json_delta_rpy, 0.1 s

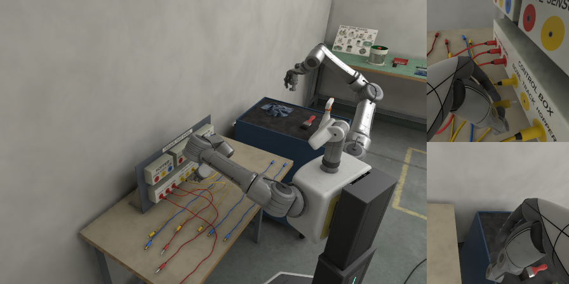R 596 -354 462, 5 16 -99, 96 -29 0, 9, tips 17 32 122, 18 69 124, 6 47 80, -10 43 72. L 661 239 80, 55 18 -81, 37 -93 5, 1, tips 18 -38 122, 19 -63 124, 7 -49 67, -11 -47 60. Base. Camera -469 951 1171, 67 -50 -54, -59 -80 1

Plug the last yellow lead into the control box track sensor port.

{"left": {"position": {"x": 1.0, "y": 0.1, "z": -0.2}, "grip": 0.00, "index": {"index_x": 0.0, "index_y": -0.9, "index_z": 1.0}}}
